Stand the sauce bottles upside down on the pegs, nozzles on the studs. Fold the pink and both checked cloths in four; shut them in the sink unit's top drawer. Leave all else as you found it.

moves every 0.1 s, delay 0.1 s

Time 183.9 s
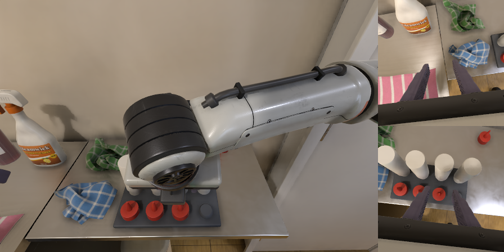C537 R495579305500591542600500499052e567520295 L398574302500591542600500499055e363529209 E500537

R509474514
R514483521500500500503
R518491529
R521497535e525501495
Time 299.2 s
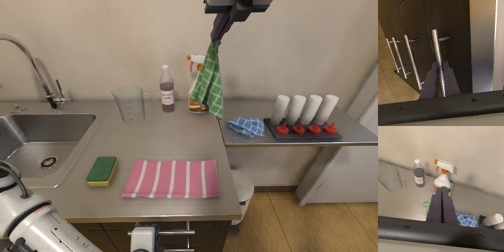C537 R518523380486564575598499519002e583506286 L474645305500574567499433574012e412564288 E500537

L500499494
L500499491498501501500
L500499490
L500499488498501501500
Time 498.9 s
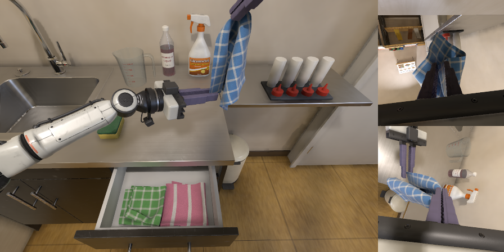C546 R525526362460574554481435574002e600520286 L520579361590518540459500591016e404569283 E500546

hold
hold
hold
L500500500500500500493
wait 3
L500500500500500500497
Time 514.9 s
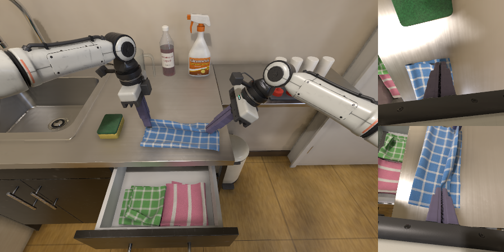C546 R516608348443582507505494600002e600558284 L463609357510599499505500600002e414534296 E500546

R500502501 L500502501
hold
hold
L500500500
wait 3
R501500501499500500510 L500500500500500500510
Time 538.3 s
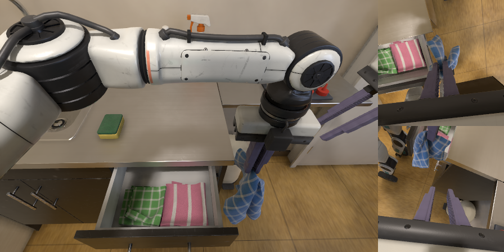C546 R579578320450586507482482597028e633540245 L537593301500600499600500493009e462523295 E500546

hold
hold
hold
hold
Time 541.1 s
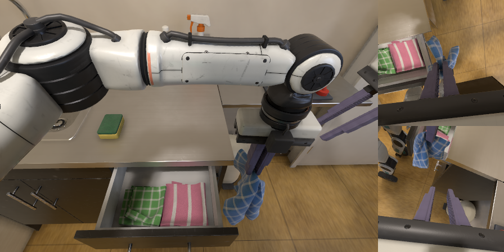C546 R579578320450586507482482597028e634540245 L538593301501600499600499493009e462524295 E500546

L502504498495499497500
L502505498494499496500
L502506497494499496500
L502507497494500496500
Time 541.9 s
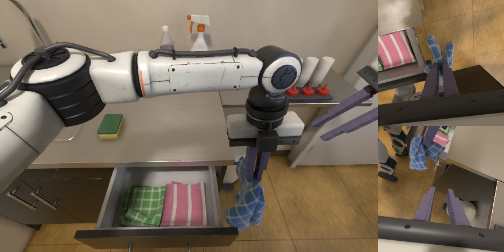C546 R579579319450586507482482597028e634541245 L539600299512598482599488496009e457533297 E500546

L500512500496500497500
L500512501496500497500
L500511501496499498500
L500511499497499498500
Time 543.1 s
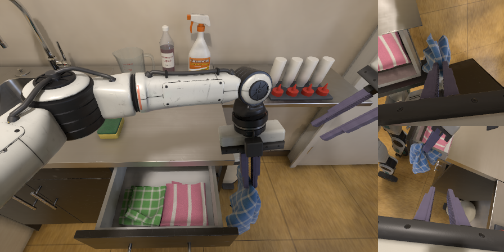C546 R579578320450586507482482597028e634540245 L539607299518595474598481499009e454540298 E500546

hold
hold
hold
hold
hold
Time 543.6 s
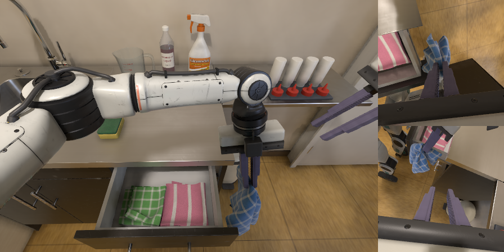C546 R579578320450586507482482597028e634540245 L539607299518595474598481499009e454540298 E500546

hold
hold
hold
hold
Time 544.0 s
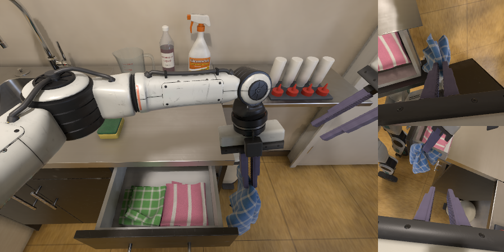C546 R579578320450586507482482597028e634540245 L539607299518595474598481499009e454540298 E500546

hold
L500498500
L499496500501500501500
L499493500503500501500
L499489500504501501500
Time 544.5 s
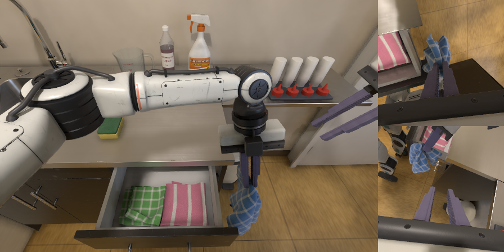C546 R579578319450586507482482597028e634540245 L539606299517595476598482498009e454538298 E500546

L498485501505501501500
L498482502506500501500
L497480501507500501500
L497478501508500502500e499477499
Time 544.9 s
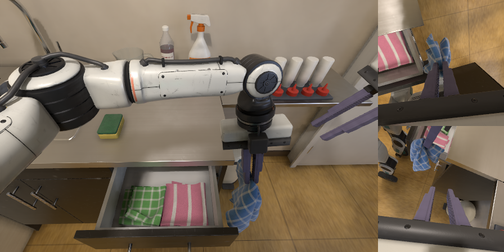C546 R579578320450586507482482597028e634540245 L538599300516597483599483496009e453532298 E500546

L497477502508500502500e500475498
L497477501508501502500
L497477501508501502500
L496477502508501502500
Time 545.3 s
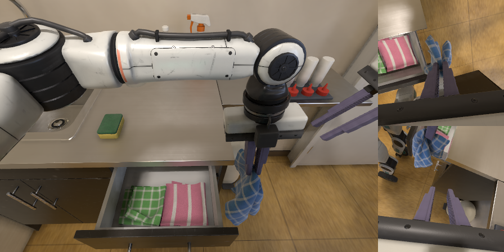C546 R579578319450586507482482597028e633540245 L537589300513599496599487494009e453522297 E500546

L495479502507502503500
L494480503507503504500
L492481505507504504500
L489483506507506505500
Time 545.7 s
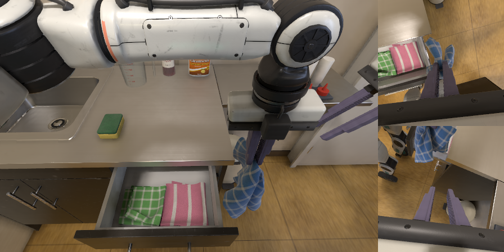C546 R579578320450586507482482597028e633540245 L534579301508599507599492489009e453515296 E500546

L487484507506508506500
L486485508505509507500
L484486509505510507500
L484487510505510507500e496486496
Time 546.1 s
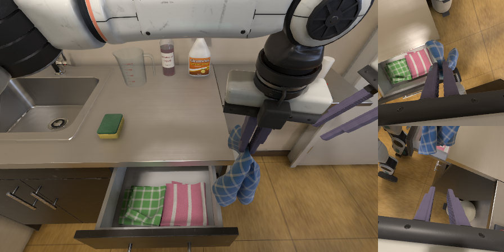C546 R579578320450586507482482597028e633540245 L528573305501599515597503476009e453510294 E500546

L484487510506510508500
L484487509506511508500
L484487509505511508500
L484486510505510508500
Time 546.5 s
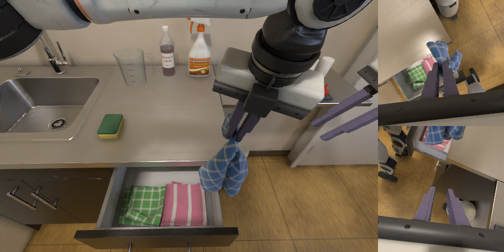C546 R579578320450586507482482597028e634540245 L520566309492596525590518460009e451504292 E500546

L484486510505510508500
L485488510505510507500
L485489510506510507500
L485491511506511507500
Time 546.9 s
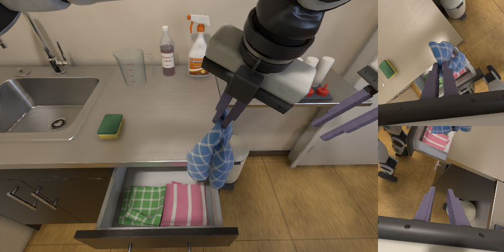C546 R579578320450586507482482597028e634540245 L514561313486593533581530450009e448501291 E500546

L485493512506511507500
L485495512506511506500
L486497512507511506500
L486498513507511505500
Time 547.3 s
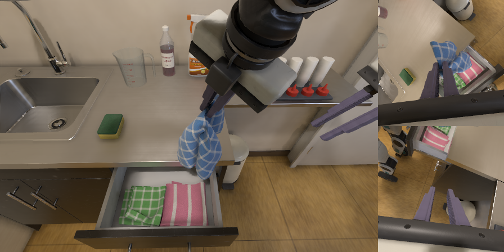C546 R579578320450586507482482597028e634540245 L508558319484588545568543440009e443499291 E500546

L487498514507512505500e483495498
L487498514506512505500
L487498513506511506500
L487499513507511506500
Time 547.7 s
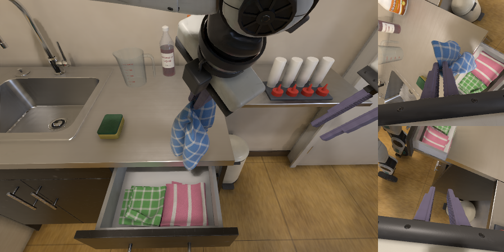C546 R579578320450586507482482597028e634540245 L501558325487581558550556434009e435497290 E500546

L487499513507512505497
L487499513506512505497
L487498513506512505497
L488498512507511505500
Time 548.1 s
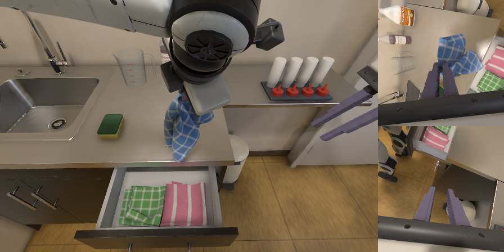C546 R579578320450586507482482597028e634540245 L496557330491574566535565432003e426498289 E500546

L488498511507510505497
L490498511506510505500
L492499509504508504500
L493500506503506503500
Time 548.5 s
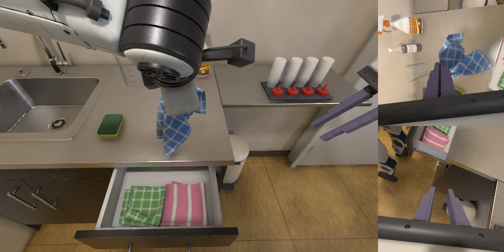C546 R579578320450586507482482597028e634540245 L491556336498567574518574435003e419498287 E500546

L495499504503504502500
L497499503502503501500
hold
hold
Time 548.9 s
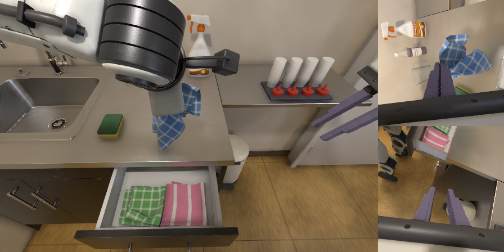C546 R579578320450586507482482597028e634540245 L489556337500564577514576436003e415499287 E500546

hold
hold
hold
hold
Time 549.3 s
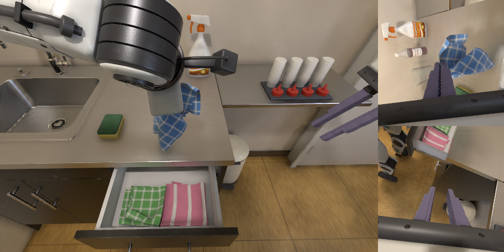C546 R579578320450586507482482597028e634540245 L489556337500564576514576436003e416499287 E500546

hold
hold
hold
hold
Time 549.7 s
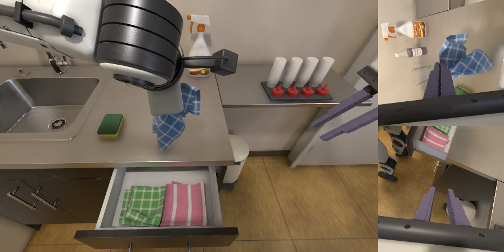C546 R579578320450586507482482597028e634540245 L489556337500564576514576436003e416499287 E500546

hold
hold
hold
hold
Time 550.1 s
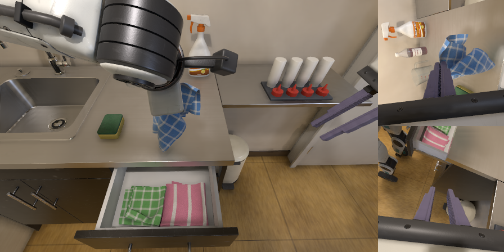C546 R579578320450586507482482597028e634540245 L489556337500564576514576436003e416499287 E500546

R499500500
R497500500500500502500
R493499501500501504500
R488499502499503506500
R481498503499503509500
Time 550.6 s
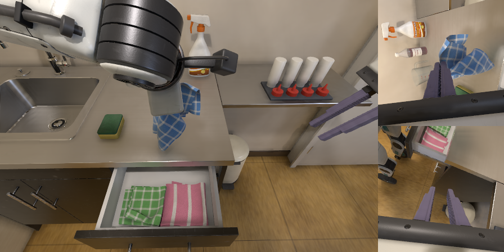C546 R577578320447584508484481597028e634541245 L489556337500564576514576436003e416499287 E500546

R475497504499504512500
R471497505498506515500
R469496505498506516500
R468495505498506517500
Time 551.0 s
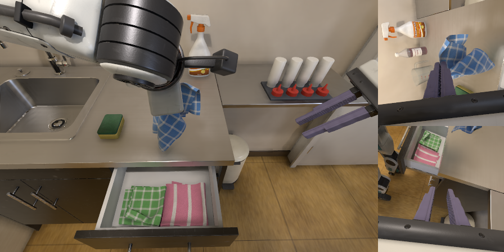C546 R566577322432573510495482598028e634543245 L489556337500565576514576436003e416499287 E500546

R468495506499506517500
R469496506499506516500
R469496505498506516500
R469495505498506517497
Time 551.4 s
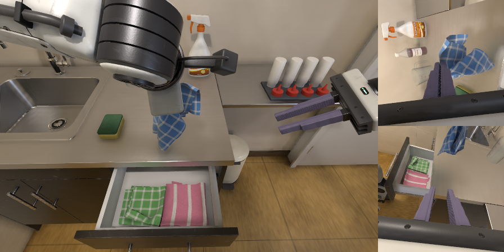C546 R550575324416552516510486598028e633546244 L489556337500565576514576436003e416499287 E500546

R470495506498506517500
R471496506499505516500
R472496506499505514500
R474497506499505512497
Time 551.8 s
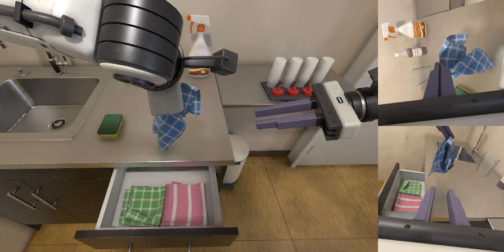C546 R538573327408533521519491598025e632551245 L489556337500565576514576436003e416499287 E500546

R476499506499503510500
R478500506499502507500
R480501506499502505500e495508509
R480502505500502504500
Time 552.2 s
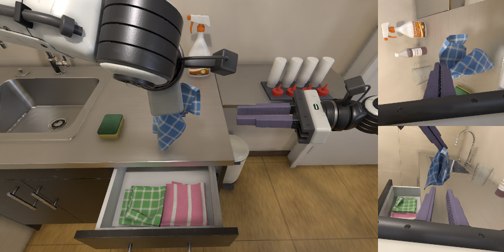C546 R528573329405521525525496597025e629557248 L489556337500565576514576436003e416499287 E500546

R481502506500502504500 L500500500
R481503506499502504500
R481502506499501504500e490517508
R482502505500501503500
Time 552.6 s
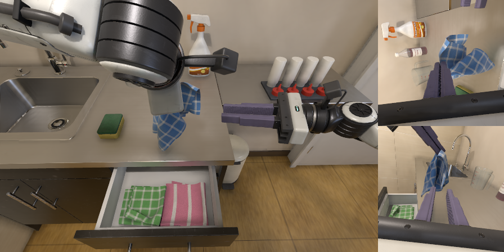C546 R518573332405514527527498596025e626562253 L489556337500564576514576436003e416499287 E500546

R485502505500502503500
R488501503500501503500
R492501502
R495501502
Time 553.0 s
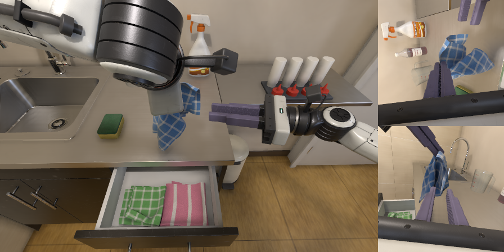C546 R512574334405511528528499596025e623566255 L489556337500564576514576436003e416499287 E500546

R497500501500501500500
hold
hold
hold
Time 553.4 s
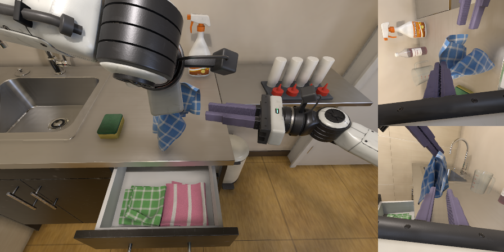C546 R512574334405511529529499596025e622566256 L489556337500564576514576436003e416499287 E500546

R499501501
R497501501
R494501502
R492502503
R491503504
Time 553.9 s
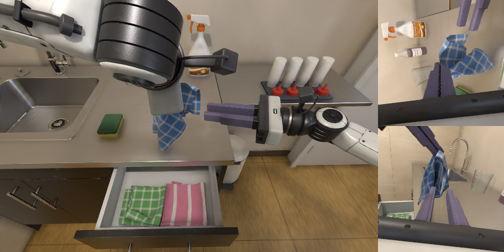C546 R510575335405511529529499596025e621567257 L489556337500564576514576436003e416499287 E500546

R490503504
R490503504
R490502504
R491502503
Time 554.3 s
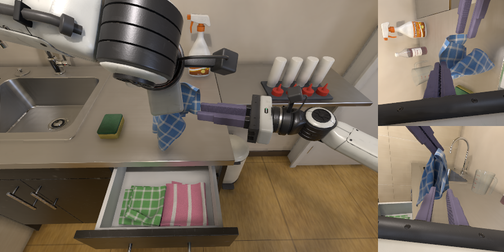C546 R505576337405511529529500596025e618569260 L489556337500564576514576436003e416499287 E500546

R492502503500500500496
R494502503
R497501502
hold
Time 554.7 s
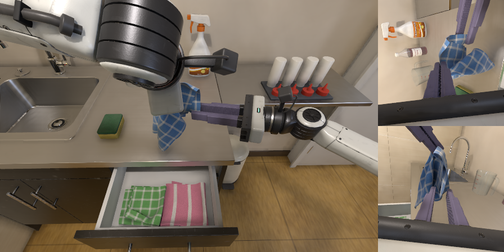C546 R502577338405511529529499596021e616569262 L489556337500564576514576436003e416499287 E500546

R499500500
R499500500500500500495
hold
hold
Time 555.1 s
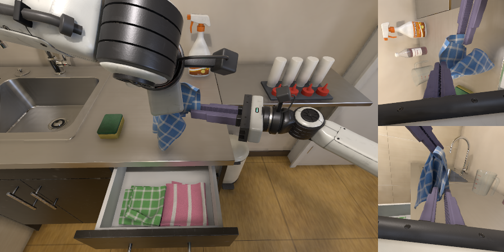C546 R502577338405511529529499596016e616569262 L489556337500564576514576436003e416499287 E500546

hold
hold
hold
R500500500500500500493
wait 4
R500500500500500500497
hold
